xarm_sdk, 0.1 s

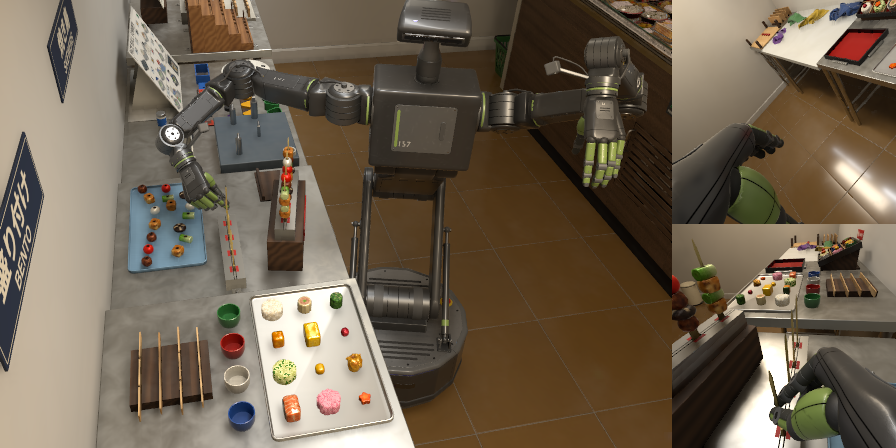R 263 -518 103, -9 64 -76, 99 15 1, 0, tips 15 39 125, 16 54 126, 6 44 69, -10 41 61, -21 40 56. L 480 290 432, 0 0 -100, -100 0 0, 96, tips 15 12 123, 21 -106 124, 4 -106 125, -13 -107 122, -28 -104 102. Base. Camera 1628 -174 1161, -78 -3 -63, -6 100 3
right.set_servo_cartesian([262.9, -517.6, 103.0, 179.2, -40.3, 99.4])
right.set_gripper_position(0)
right.move_thumb(15.5, 38.9, 124.8)
right.move_index(16.4, 54.0, 126.3)
right.move_middle(6.5, 43.7, 69.0)
right.move_ring(-10.0, 41.0, 61.4)
right.move_little(-21.4, 40.1, 55.6)
left.set_servo_cartesian([480.4, 289.6, 431.5, 179.9, 0.0, -90.0])
left.set_gripper_position(850)
left.move_thumb(15.1, 12.0, 123.1)
left.move_index(21.1, -105.6, 124.2)
left.move_middle(4.0, -106.2, 125.3)
left.move_ring(-12.5, -106.9, 121.5)
left.move_little(-28.1, -104.4, 102.2)
base.move(0.0, 0.0, 0.0)

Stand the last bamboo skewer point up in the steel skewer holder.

right.set_servo_cartesian([262.7, -517.7, 102.7, 179.2, -40.3, 99.3])
right.move_thumb(15.5, 35.9, 124.8)
right.move_index(15.4, 57.0, 126.3)
right.move_middle(6.5, 43.7, 68.9)
right.move_ring(-10.1, 41.2, 61.3)
right.move_little(-21.1, 40.1, 55.4)
left.set_servo_cartesian([480.4, 289.6, 431.5, 179.9, -0.1, -90.0])
